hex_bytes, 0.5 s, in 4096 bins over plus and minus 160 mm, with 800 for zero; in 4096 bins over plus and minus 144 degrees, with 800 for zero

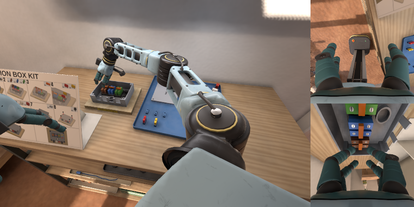R -284 441 597, -48 88 1, -13 -6 -99, 23, tips 19 -22 131, 19 17 131, -19 17 131, -19 -18 131. L -278 278 144, 0 100 0, 51 0 86, 112, tips 19 66 131, 19 -66 131, -19 -66 131, -19 66 131. Base. Head -59 45. Camera 543, 0 71 70, 100 0 0

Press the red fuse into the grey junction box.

C71C775CB7C389C620D4F7FC81E7FE8008008008008008008008008007F67FF7FC800800800000800800800800800800800800800800800800800800800800800
